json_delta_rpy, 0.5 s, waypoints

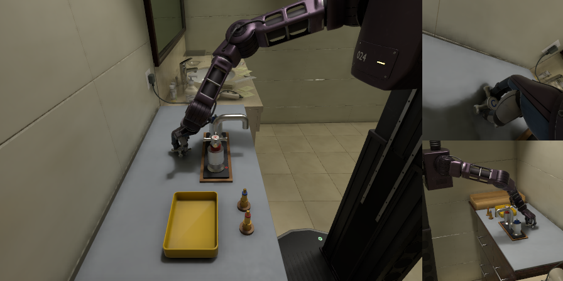R 571 -201 848, -1 2 -100, 63 -77 -2, 17, tips 12 23 104, 20 53 105, 6 53 105, -8 36 47, -18 35 42. Base. Camera 504 477 1321, -5 -84 -54, -100 8 -3

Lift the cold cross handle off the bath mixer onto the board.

{"arm": {"position": {"x": -0.3, "y": -0.4, "z": -0.2}, "rotation": {"roll": 0.1, "pitch": 0.1, "yaw": -0.7}, "grip": 0.31, "thumb": {"thumb_x": 0.2, "thumb_y": -5.1, "thumb_z": 0.0}, "index": {"index_x": -0.3, "index_y": 4.7, "index_z": 0.3}, "middle": {"middle_x": -0.4, "middle_y": 4.3, "middle_z": 0.2}, "ring": {"ring_x": -0.1, "ring_y": 0.1, "ring_z": -0.1}, "little": {"little_x": 0.5, "little_y": -0.7, "little_z": 0.6}}, "base": {"forward": -0.3, "left": 0.0, "turn_left": 0.0}}
